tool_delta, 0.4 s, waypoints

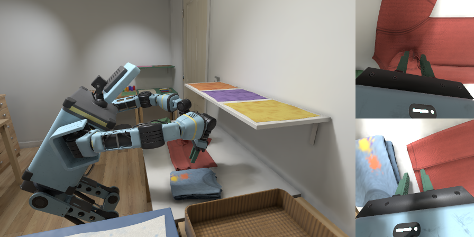R 68 534 913, -33 94 -4, -12 0 99, 30. L 58 537 1213, 11 99 1, -3 2 -100, 30. Base. Camera 598, 0 33 95, 100 1 0

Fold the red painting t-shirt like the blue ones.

R495501490499491501500 L503499494501507504500 B500500500
